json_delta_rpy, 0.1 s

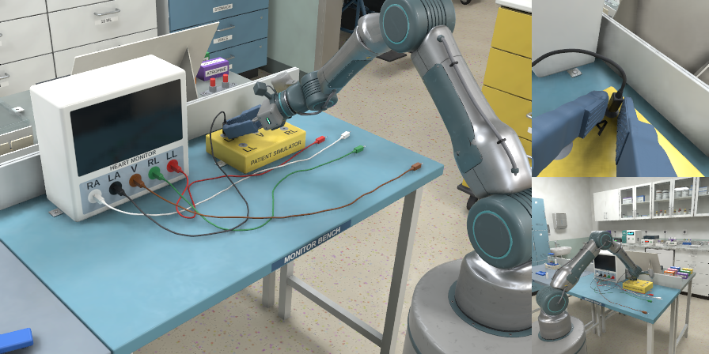R 762 205 70, 55 67 -50, 79 -61 5, 17. Base. Camera -603 820 805, 76 -40 -50, -45 -89 3

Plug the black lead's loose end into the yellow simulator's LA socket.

{"arm": {"position": {"x": 0.9, "y": 0.7, "z": 1.1}, "grip": 0.27}}
